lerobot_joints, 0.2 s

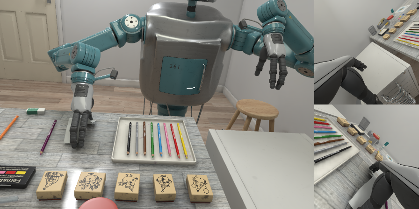R joints 61 60 -33 111 49 -75 35, 616 -343 6, 3 0 -100, 100 0 3, 96, tips 15 -26 115, 21 120 115, 4 120 116. L joints 97 45 -43 132 67 -116 67, 510 200 167, 0 0 -100, -100 0 0, 96, tips 15 12 123, 21 -106 124, 4 -106 125. Torso joints 91. Camera 1203 -201 380, -90 9 -42, 5 99 9
{"right_j1.pos": 60.9, "right_j2.pos": 60.0, "right_j3.pos": -33.4, "right_j4.pos": 110.6, "right_j5.pos": 49.2, "right_j6.pos": -75.2, "right_j7.pos": 35.4, "right_grip.pos": 100, "right_thumb_x.pos": 14.9, "right_thumb_y.pos": -26.1, "right_thumb_z.pos": 114.6, "right_index_x.pos": 21.0, "right_index_y.pos": 119.8, "right_index_z.pos": 115.2, "right_middle_x.pos": 3.7, "right_middle_y.pos": 120.1, "right_middle_z.pos": 116.4, "left_j1.pos": 96.6, "left_j2.pos": 45.0, "left_j3.pos": -42.7, "left_j4.pos": 132.1, "left_j5.pos": 66.9, "left_j6.pos": -115.7, "left_j7.pos": 67.0, "left_grip.pos": 100, "left_thumb_x.pos": 15.2, "left_thumb_y.pos": 12.0, "left_thumb_z.pos": 123.1, "left_index_x.pos": 21.2, "left_index_y.pos": -105.6, "left_index_z.pos": 124.3, "left_middle_x.pos": 4.1, "left_middle_y.pos": -106.2, "left_middle_z.pos": 125.3, "t1.pos": 90.9}

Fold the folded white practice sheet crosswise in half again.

{"right_j1.pos": 61.5, "right_j2.pos": 60.0, "right_j3.pos": -33.2, "right_j4.pos": 110.7, "right_j5.pos": 49.6, "right_j6.pos": -75.9, "right_j7.pos": 35.3, "right_grip.pos": 100, "right_thumb_x.pos": 14.9, "right_thumb_y.pos": -23.1, "right_thumb_z.pos": 117.1, "right_index_x.pos": 21.0, "right_index_y.pos": 116.3, "right_index_z.pos": 118.2, "right_middle_x.pos": 3.7, "right_middle_y.pos": 117.1, "right_middle_z.pos": 119.4, "left_j1.pos": 96.6, "left_j2.pos": 45.0, "left_j3.pos": -42.7, "left_j4.pos": 132.1, "left_j5.pos": 66.9, "left_j6.pos": -115.7, "left_j7.pos": 66.9, "left_grip.pos": 100, "left_thumb_x.pos": 15.2, "left_thumb_y.pos": 12.0, "left_thumb_z.pos": 123.1, "left_index_x.pos": 21.2, "left_index_y.pos": -105.6, "left_index_z.pos": 124.3, "left_middle_x.pos": 4.1, "left_middle_y.pos": -106.1, "left_middle_z.pos": 125.3, "t1.pos": 90.9}
